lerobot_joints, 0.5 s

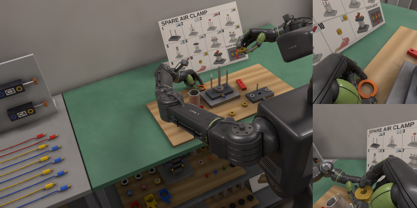R joints 131 51 -141 104 32 19 134, 523 -112 224, -7 86 -50, 96 20 20, 26, tips 15 26 124, 21 62 124, 4 72 126, -12 63 121, -27 65 110. L joints 81 19 -90 39 138 -60 -23, 619 47 26, -41 -50 -77, -78 63 0, 20, tips 16 -24 124, 15 -75 126, 6 -44 71, -10 -41 64, -22 -40 58. Torso joints 365. Base. Camera -442 588 910, 75 -22 -63, -38 -92 -12
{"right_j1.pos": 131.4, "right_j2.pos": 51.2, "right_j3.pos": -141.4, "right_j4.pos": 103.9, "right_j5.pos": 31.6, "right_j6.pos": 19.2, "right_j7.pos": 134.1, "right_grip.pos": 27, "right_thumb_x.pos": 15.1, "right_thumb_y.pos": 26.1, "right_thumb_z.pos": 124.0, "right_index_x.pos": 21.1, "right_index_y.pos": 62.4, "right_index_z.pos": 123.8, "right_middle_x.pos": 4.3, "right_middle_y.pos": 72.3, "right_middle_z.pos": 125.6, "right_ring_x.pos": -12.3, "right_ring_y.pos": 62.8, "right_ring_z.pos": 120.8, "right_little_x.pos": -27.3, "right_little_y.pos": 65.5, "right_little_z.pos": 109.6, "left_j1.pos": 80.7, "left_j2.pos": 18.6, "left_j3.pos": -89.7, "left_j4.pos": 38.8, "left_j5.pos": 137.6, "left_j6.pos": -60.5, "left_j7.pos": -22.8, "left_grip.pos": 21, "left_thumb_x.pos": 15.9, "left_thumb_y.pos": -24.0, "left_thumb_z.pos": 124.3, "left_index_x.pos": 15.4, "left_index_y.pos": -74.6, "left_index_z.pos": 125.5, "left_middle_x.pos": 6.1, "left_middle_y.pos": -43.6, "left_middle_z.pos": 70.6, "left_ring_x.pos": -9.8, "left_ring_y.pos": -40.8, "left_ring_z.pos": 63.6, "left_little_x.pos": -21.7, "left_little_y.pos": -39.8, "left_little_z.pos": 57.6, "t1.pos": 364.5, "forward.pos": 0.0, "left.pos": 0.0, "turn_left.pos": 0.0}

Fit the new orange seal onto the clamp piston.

{"right_j1.pos": 131.4, "right_j2.pos": 51.2, "right_j3.pos": -141.5, "right_j4.pos": 104.0, "right_j5.pos": 31.6, "right_j6.pos": 19.2, "right_j7.pos": 134.2, "right_grip.pos": 12, "right_thumb_x.pos": 14.8, "right_thumb_y.pos": 35.6, "right_thumb_z.pos": 122.0, "right_index_x.pos": 21.1, "right_index_y.pos": 63.0, "right_index_z.pos": 123.7, "right_middle_x.pos": 4.8, "right_middle_y.pos": 63.1, "right_middle_z.pos": 122.9, "right_ring_x.pos": -13.1, "right_ring_y.pos": 62.5, "right_ring_z.pos": 120.4, "right_little_x.pos": -27.2, "right_little_y.pos": 66.3, "right_little_z.pos": 109.6, "left_j1.pos": 82.7, "left_j2.pos": 19.6, "left_j3.pos": -89.6, "left_j4.pos": 41.0, "left_j5.pos": 136.5, "left_j6.pos": -61.3, "left_j7.pos": -19.9, "left_grip.pos": 6, "left_thumb_x.pos": 15.5, "left_thumb_y.pos": -25.7, "left_thumb_z.pos": 124.0, "left_index_x.pos": 15.9, "left_index_y.pos": -67.9, "left_index_z.pos": 124.5, "left_middle_x.pos": 6.1, "left_middle_y.pos": -43.6, "left_middle_z.pos": 70.5, "left_ring_x.pos": -9.9, "left_ring_y.pos": -41.0, "left_ring_z.pos": 63.6, "left_little_x.pos": -21.5, "left_little_y.pos": -39.8, "left_little_z.pos": 57.5, "t1.pos": 364.6, "forward.pos": 0.1, "left.pos": 0.1, "turn_left.pos": 0.0}
